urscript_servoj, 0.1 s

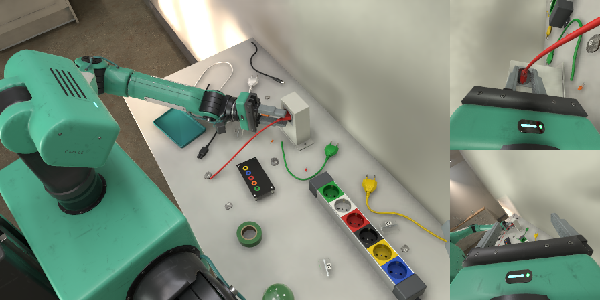R joints 4 48 46 117 -64 76 -12, 453 -451 360, 65 76 -7, 71 -64 -30, 110. L joints 56 58 -84 111 -142 -17 -65, 575 110 99, 46 -89 1, 0 -1 -100, 28. Torso joints 570. Camera 62 -488 944, 30 57 -76, 76 -63 -17
servoj([0.0706, 0.8450, 0.8076, 2.0442, -1.1126, 1.3290, -0.2168]) # right
rq_move(0) # right
servoj([0.9758, 1.0092, -1.4704, 1.9326, -2.4788, -0.2987, -1.1270]) # left
rq_move(191) # left
set_torso([0.570])

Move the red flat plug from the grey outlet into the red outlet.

servoj([0.0701, 0.8445, 0.8083, 2.0452, -1.1125, 1.3291, -0.2163]) # right
servoj([0.9755, 1.0033, -1.4678, 1.9298, -2.4772, -0.2943, -1.1277]) # left
